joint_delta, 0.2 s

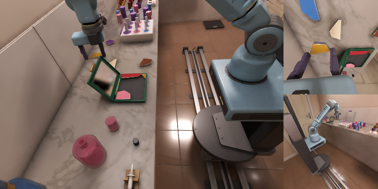R joints 19 49 54 73 -65 91 -94, 656 85 965, 1 2 -100, -98 -17 -1, 57. Torso joints 436. Base. Camera 432 563 1261, 14 -66 -74, -99 -8 -12

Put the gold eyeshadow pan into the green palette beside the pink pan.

R473437448561584453712495 T501 B500500500
